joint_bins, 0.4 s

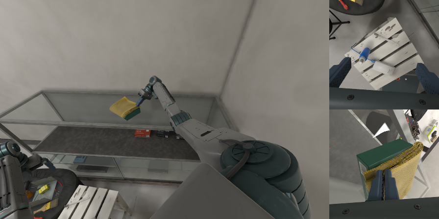R joints 54 24 49 58 -98 166, 773 -380 1105, 23 65 -73, -20 76 61, 2. L joints 44 0 63 0 -107 0, 724 239 990, 0 0 -100, 0 -100 0, 110. Torso joints 894. Camera 121 -59 1617, 58 -52 -62, -67 -75 0

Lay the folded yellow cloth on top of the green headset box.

128 129 128 128 128 127 0 128 128 128 128 128 128 255 128
